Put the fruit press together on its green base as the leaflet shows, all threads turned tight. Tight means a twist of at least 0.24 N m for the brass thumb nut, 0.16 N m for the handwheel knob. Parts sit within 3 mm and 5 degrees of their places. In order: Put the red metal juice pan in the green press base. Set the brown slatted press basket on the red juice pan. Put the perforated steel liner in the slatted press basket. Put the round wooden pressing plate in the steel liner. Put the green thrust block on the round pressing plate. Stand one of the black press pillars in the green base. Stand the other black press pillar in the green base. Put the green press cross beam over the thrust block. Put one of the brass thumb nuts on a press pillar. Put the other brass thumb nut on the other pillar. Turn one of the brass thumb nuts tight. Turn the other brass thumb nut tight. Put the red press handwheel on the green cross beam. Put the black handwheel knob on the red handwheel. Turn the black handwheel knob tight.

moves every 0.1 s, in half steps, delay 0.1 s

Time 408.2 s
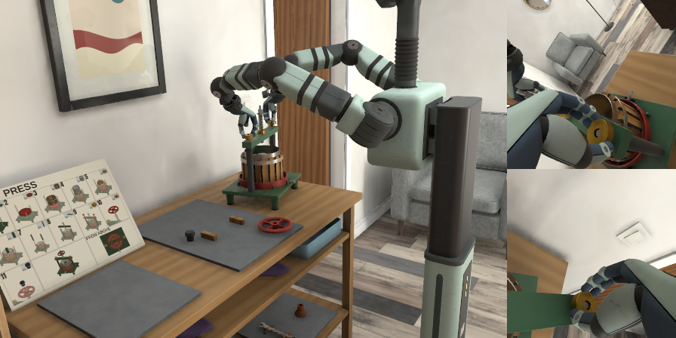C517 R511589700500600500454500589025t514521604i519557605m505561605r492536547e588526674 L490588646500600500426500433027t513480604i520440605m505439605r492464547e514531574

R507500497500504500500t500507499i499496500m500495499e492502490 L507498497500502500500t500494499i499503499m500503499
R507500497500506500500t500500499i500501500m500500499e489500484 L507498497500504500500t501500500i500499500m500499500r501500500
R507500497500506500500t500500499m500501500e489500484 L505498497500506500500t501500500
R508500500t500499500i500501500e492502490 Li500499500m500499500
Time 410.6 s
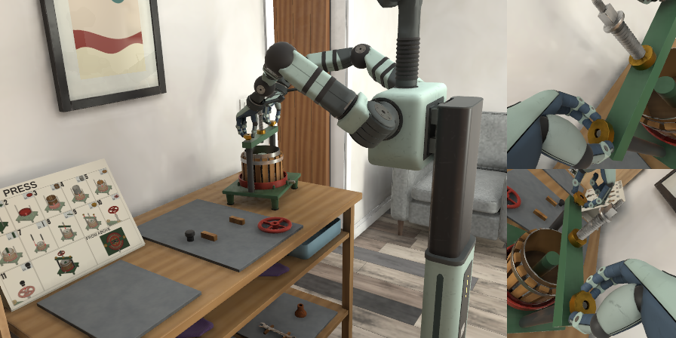C517 R513589700500600500412500452026t512519604i520556605m504559604r492534552e601530691 L491588646500600500569500428026t514479604i520440605m504440604r492466553e517522564

R499498496502602500500t502521494i499493498m501491497r500500498 L503500496500600500500t500484496i499509498m500508498r500500498
R501500496502602498500t501515497i499495499m500494499r500500498 L503500496502602500500t499489498i499506499m501506499r500500498
R502500498502604498500t501510498i500497499m501496499r500500498 L503500496500604500500t499493499i499504500m501504500r500500498
R502500498502604500500t502507499i500498500m501497500r500501498 L503500494500604500500t499493498m501504499r500500498
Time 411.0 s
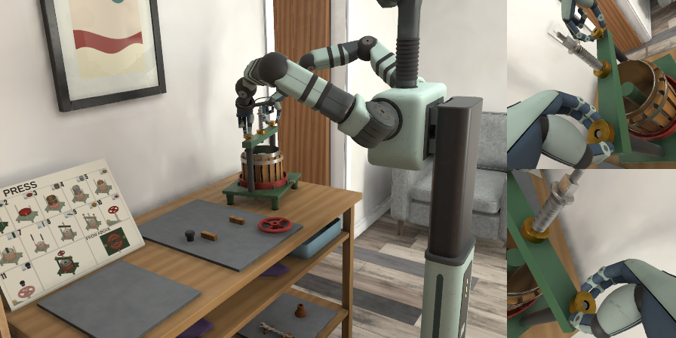C517 R512589700501600500402501520027t511519604i520557605m505560605r492534550e605523688 L491588646500600500505500400028t513481604i520440605m505440605r492466550e513527557

R502502500502604500500t502504499i499499499 L503500494500602500500i499505499r500499498
R504502501502602498500t502505499i499497499m500494498 L503500494500600500500t499491498i499507498m500506498
R505502497502570498500t502507499i499496499m500493498r500501499 L503500494500570500500t500487497i499509498m500508497
R505500495500530500500t501512497i499493498m499491497 Lt501480494i499511497m500511496r499499499
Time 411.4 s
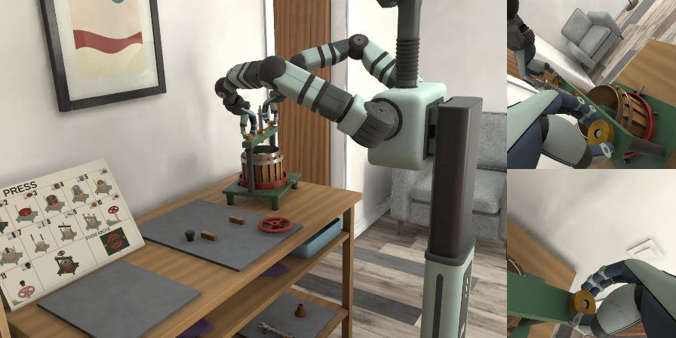C517 R512589700500600500443500582029t512518604i520559605m506561605r492535548e591522675 L491588646500600500435500424028t512481604i520440605m505439605r492465548e513530570

Rt502519495i498490498m499488496 L505498497498504500500t501479494i499512497m500512496
Rt502520495i498489498
Rt502519495m500487496 Lt500481495i498511498m499511497
Rt501516496i499491498m500489497 L505498495t500488497i499506499m500507498
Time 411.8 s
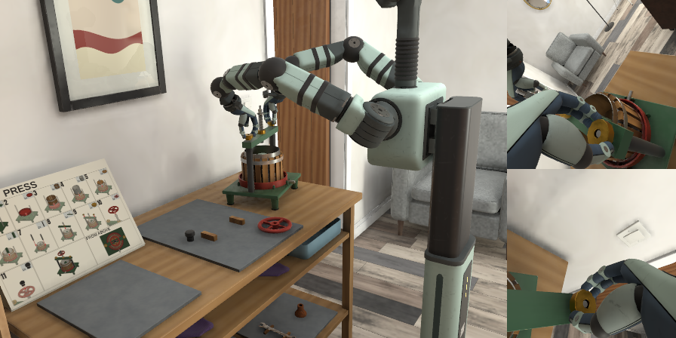C517 R512589700500600500454500589027t513520604i520558605m505561605r492536547e588523671 L490588646500600500426500433027t513480604i521441605m506440605r491464547e514531574

R505500497500502498500t501506499i499496499m500495499 L505498495500502500500t500495499i499503499m500503499
R505500497500506498500t500499500i500500499m499500500 L505498497500506500500t501500500i501500500m501500500
R507502497500508500500i500501500m500501500 L505500497500506500500t501501500i500499500
Rt500499500i500501500 Lm500499500
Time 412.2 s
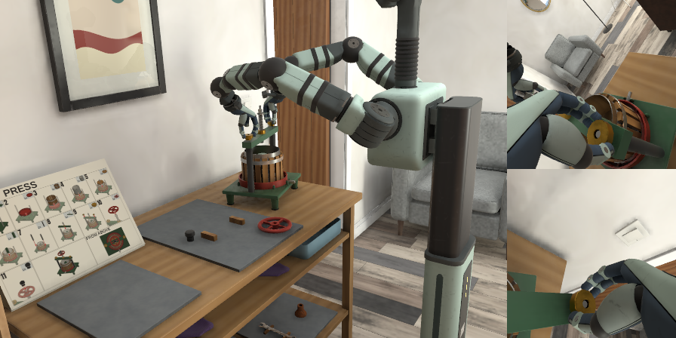C517 R512589700500600500457500590030t513519604i520559605m504562606r492536547e588523670 L491588646501600500424500435030t512481604i521440605m506438605r491464547e514531575

R507500497498468500500m500501500 L504498499500468500500t500501500i500499500
R504500499498420498500t500498500i499502500m500501500 L504498501500422500500t500502500i500498500m500498500
R507498497498394500500t500494500i499507500m500505500r500499502 L504496501500394502500t500507500i500494500m500494500r500501502e483494415
R507496497498390502500t500494500i500506500r500499504 L504496501500390502500t500506500i499494499m500494499r500501504
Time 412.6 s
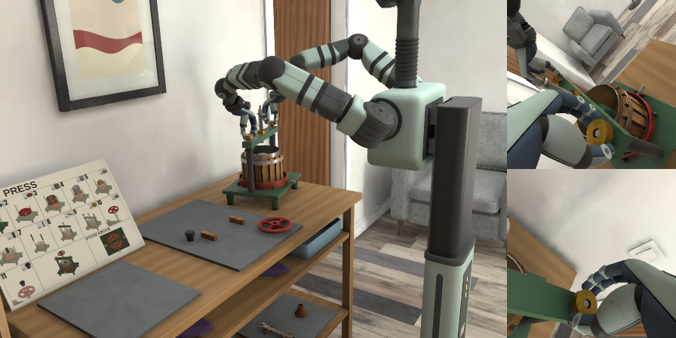C517 R512589700501600500428501569033t513517604i520562605m504564606r492536547e594521676 L491588646501600500452500412034t512483604i521438605m506436605r491464547e513530567

R502498498498388502500m501502500r500499505 L502498500500390502500i499496500m500497500r501502505
R500498502498386502500r500499505 L500500502502390500500r501501505
R500498502498388502500r500499504 L497500504502390500500m500501500r500501505
R502500502498390502500t500502500i500499500m500498499 L498498502500390502500t500498500i500501500
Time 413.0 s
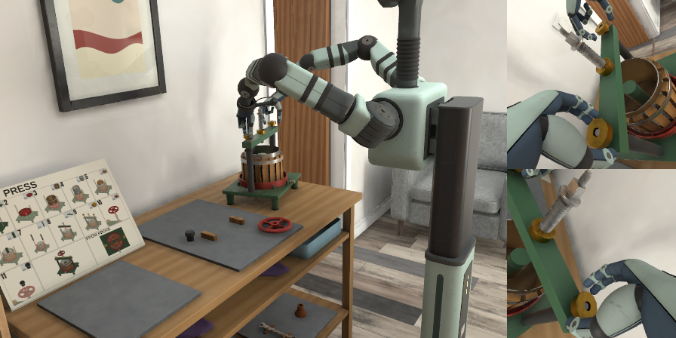C517 R512589699501600500400501494042t513512604i520567605m505567606r492534553e605524689 L491588646501600500532500405043t512488604i520432605m506432605r492466553e513527556

R504500501498392502500t500505500i500495500m500495499r500500502 L500498500500394502500t500495500i500505500m500504500r500500502
R506498501498398502500t500505500m500495500 L502498502500400502500m500505500
R504498499500428502500t500505500i500495500m500495500 L502498500500428502500t500496500i500505500m500505500
R503500496500468502500t500499500i500495500m500495500 Lt500496500i500505500m500505500
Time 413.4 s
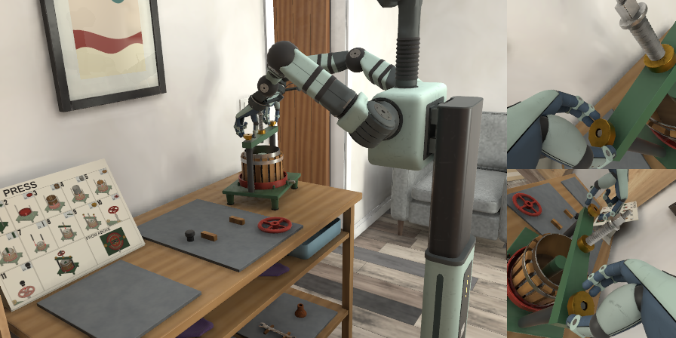C517 R513589700500600501432501426035t513515604i520562605m505563605r492534556e596534690 L490588647500600500589500454035t512484604i520437605m506436605r492466555e520521570

R501498494500498500500t500505499i500498499m500499499r500500499 L501498496500496500500t500501500i500504500m500505500
R501498492500508500500t500518496i499493498m500494498r500500498 L501498496502506500500t501495500i500502500m500501500
R501498494500522500500t502529491i498489497m499489496r500500497 L501498496500522500500t502483496i499506498m499506497r500500498e483512481
R501498494500540500500t501524493i499492498m500492497 L503498496500540500500t503473492i499511497m499510496
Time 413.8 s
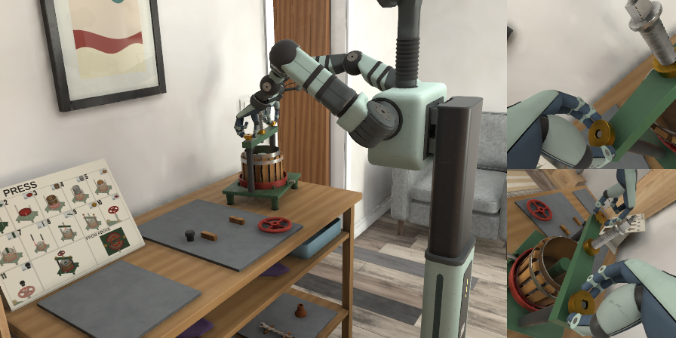C517 R513589700500600501435500424028t513518604i520557604m505559604r492534554e594537689 L490588647500600500590501456031t512483604i520440605m506439605r492466555e522520574

R499498494500552500500t502525492i499491498m500490497r500500498 L501498496500552498500i499511497m500511496r500500497
R499498494500556500500t502526491i499490497m500489496r500500498 L500498498500556498500i499513496m500512496
R499498494500570498500t504529490i498487497m499486496r500500498e529476506 L502498498500568500500t502477493i499513497r500500498
R499498496500588498500i499488497r500500498 L502498498500586500500t501478493i499512497m500510497r500500498
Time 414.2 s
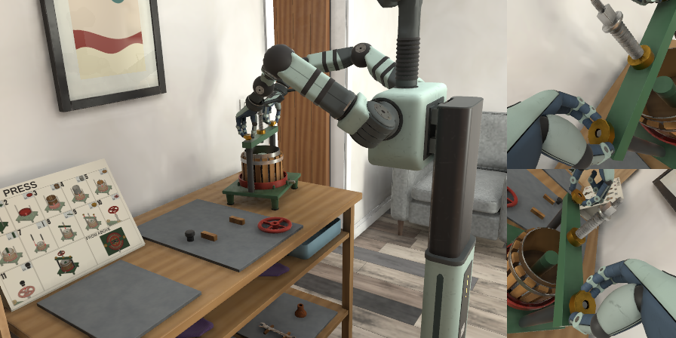C517 R513589700500600500411500455026t512519604i520556604m505559604r492534552e601530691 L491588647500600500566500425027t513481604i520441605m505441604r492466552e517523564

R499498496502600498500t504524493i499491498m500489497r500500498 L503498496500598498500t501479494i499510498r500500498
R501500496502604500500t503519495i499494499m500492498r500500498 L503498496502604498500t501482495i499509498m500508498r500500498
R503500496502604500500t503514497i499496499m500494498r500500498 L503500496502604500500t501483496m500508498r500500498
R504500499502604498500t504511498i499498500m500496499r500501498 L503500494500602500500t501484496i499508498r500499498
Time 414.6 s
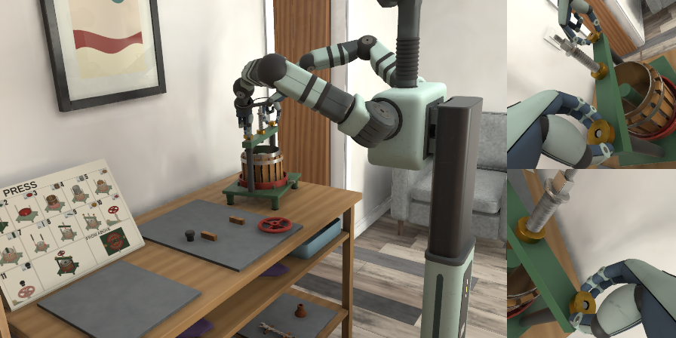C517 R512589700500600500403500526027t511519604i520556605m505559605r492534549e605523689 L491588646501600500499500400028t512481604i520441605m505440605r492466550e512528557

R504502499502604498500t504507499i500498500m500496499 L503500494500604500500t501485496m500507498
R504502499502604498500t503505499i500498499m500497499r500501500 L503500494500604500500t501487497i499507498r500499499
R505502497502578500500t501504499i500498499 L505498495500576500500t501488497m500506498r500499499
R505502495502538500500t501505499i499497499m500495499 L505498495498534500500t501486497i498509498m500508498
